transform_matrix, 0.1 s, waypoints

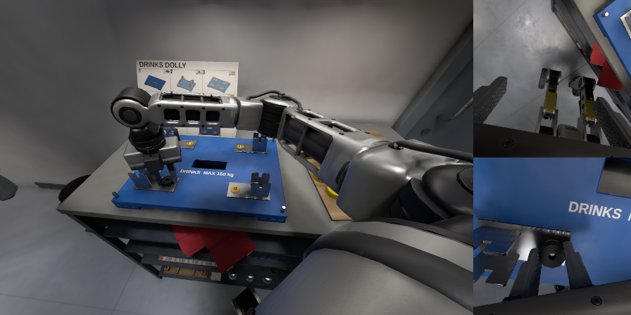R 454 -46 921, 0 0 -100, -30 -95 0, 29. L 359 179 1108, 0 0 -100, 0 -100 0, 110. Base. Head -34 42. Camera 109 -47 1259, 62 -42 -67, -56 -83 0
right matrix: 0.953 -0.304 0.003 0.454 -0.304 -0.953 0.001 -0.046 0.003 -0.002 -1.000 0.921; gripper: 0.029
left matrix: 1.000 0.001 0.000 0.359 0.001 -1.000 -0.001 0.179 0.000 0.001 -1.000 1.108; gripper: 0.110
base: 0.000 0.000 0.000
head: -0.593 0.731

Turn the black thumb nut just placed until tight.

right matrix: 0.860 -0.510 0.003 0.453 -0.510 -0.860 0.000 -0.047 0.003 -0.002 -1.000 0.922; gripper: 0.000
left matrix: 1.000 0.000 0.000 0.359 0.000 -1.000 0.000 0.179 0.000 0.000 -1.000 1.108
head: -0.587 0.734
